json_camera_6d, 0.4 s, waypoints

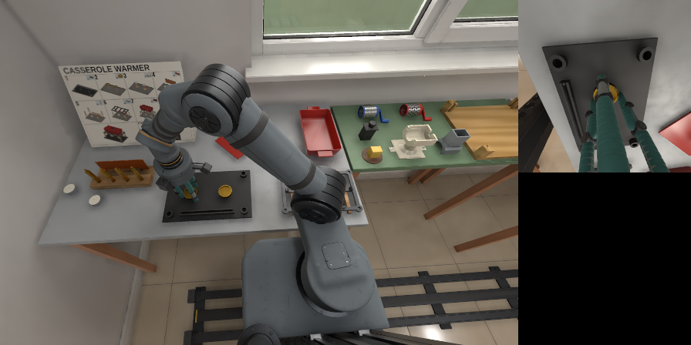R -239 71 770, 0 53 85, -67 -63 39, 45. Base. Head -4 58. Camera 1519, 0 -53 -85
{"arm": {"position": [-0.239, 0.071, 0.770], "rotation": [-0.747, 0.564, -0.353, -0.665, -0.634, 0.395], "gripper": 0.045}, "base": [0.000, 0.000, 0.000], "head": [-0.071, 1.013]}

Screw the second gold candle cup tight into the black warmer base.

{"arm": {"position": [-0.239, 0.070, 0.768], "rotation": [-0.985, -0.147, 0.091, 0.173, -0.834, 0.524], "gripper": 0.038}, "base": [0.000, 0.000, 0.000], "head": [-0.072, 1.013]}
